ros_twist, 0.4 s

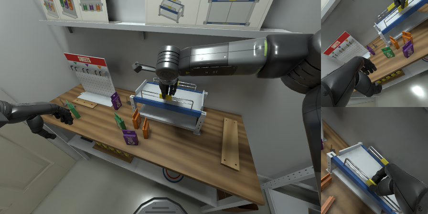R 543 -16 212, 2 2 -100, 99 -13 2, 2, tips 15 38 125, 21 56 127, 5 54 125, -13 49 122, -28 50 110. L 352 352 211, 0 0 -100, -97 26 0, 46, tips 15 -17 124, 21 -77 125, 4 -77 125, -12 -78 122, -27 -80 109. Base. Head 0 37. Camera 129 2 522, 73 0 -68, 0 -100 0

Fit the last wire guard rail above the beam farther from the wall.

right_twist: {linear: {x: -0.003, y: 0.001, z: -0.026}, angular: {x: -0.05, y: -0.13, z: 0.00}}
right_gripper: {position: 0.000}
right_thumb: {thumb_x: 0.000, thumb_y: 0.000, thumb_z: 0.000}
right_index: {index_x: 0.000, index_y: 0.000, index_z: 0.000}
right_middle: {middle_x: 0.000, middle_y: 0.000, middle_z: 0.000}
right_ring: {ring_x: 0.000, ring_y: 0.000, ring_z: 0.000}
right_little: {little_x: 0.000, little_y: 0.000, little_z: 0.000}
left_twist: {linear: {x: 0.000, y: 0.000, z: 0.000}, angular: {x: 0.00, y: 0.00, z: 0.00}}
left_gripper: {position: 0.046}
left_thumb: {thumb_x: 0.000, thumb_y: 0.000, thumb_z: 0.000}
left_index: {index_x: 0.000, index_y: 0.000, index_z: 0.000}
left_middle: {middle_x: 0.000, middle_y: 0.000, middle_z: 0.000}
left_ring: {ring_x: 0.000, ring_y: 0.000, ring_z: 0.000}
left_little: {little_x: 0.000, little_y: 0.000, little_z: 0.000}
cmd_vel: {linear: {x: 0.000, y: 0.000}, angular: {z: 0.000}}
head: {pan: 0.00, tilt: 0.00}
